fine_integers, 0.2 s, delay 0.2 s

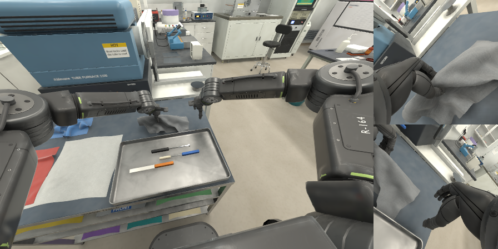R 590 -162 100, 0 0 -100, 100 5 0, 60, tips 13 3 105, 18 76 105, 3 76 105, -11 77 102, -24 77 91. L 637 42 50, 0 0 -100, -99 15 0, 15, tips 13 -20 105, 17 -48 106, 3 -46 106, -10 -54 102, -23 -42 92. Base. Camera 134 -16 507, 68 -13 -72, -19 -98 0
58990,-16174,10022,21619,22778,27,6019,1266,300,10467,1783,7562,10504,324,7597,10544,-1100,7656,10244,-2361,7700,9105,63722,4236,5026,20513,-23741,23,1453,1271,-1970,10508,1743,-4766,10583,326,-4599,10597,-1020,-5381,10219,-2320,-4187,9221,0,0,0

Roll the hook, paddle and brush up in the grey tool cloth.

61290,-13165,7846,20923,23440,7,6571,1262,10,10467,1786,7899,10506,324,7797,10544,-1000,7856,10244,-2311,8021,8925,63715,4234,5050,20513,-23742,20,0,1272,-2289,10468,1739,-4478,10485,327,-4312,10493,-1019,-5396,10223,-2320,-4030,9219,6,1,1
